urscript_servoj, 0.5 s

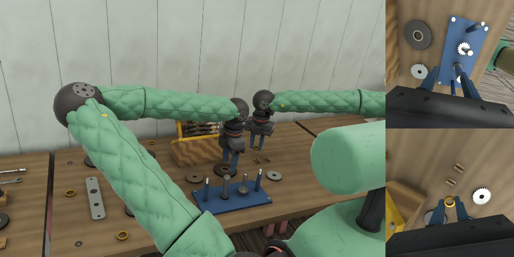R joints 111 45 -107 109 -77 84 -73, 739 -184 93, 1 0 -100, -72 -70 0, 25. L joints 120 32 -108 121 112 -76 -7, 597 12 132, 0 0 -100, -100 -1 0, 53. Torso joints 486. Base. Camera -244 483 768, 83 -32 -47, -33 -94 6
servoj([1.9410, 0.7817, -1.8660, 1.8978, -1.3489, 1.4598, -1.2777]) # right
rq_move(198) # right
servoj([2.0975, 0.5513, -1.8796, 2.1070, 1.9461, -1.3329, -0.1180]) # left
rq_move(133) # left
set_torso([0.486])
set_base([0.000, 0.000, 0.0000])

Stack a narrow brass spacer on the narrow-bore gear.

servoj([2.0364, 0.7192, -1.8631, 2.0688, -1.2623, 1.4329, -0.6253]) # right
rq_move(255) # right
servoj([2.1024, 0.7074, -1.9138, 2.0076, 1.9358, -1.4194, -0.3576]) # left
rq_move(7) # left
set_torso([0.485])
set_base([0.000, 0.000, -0.0002])
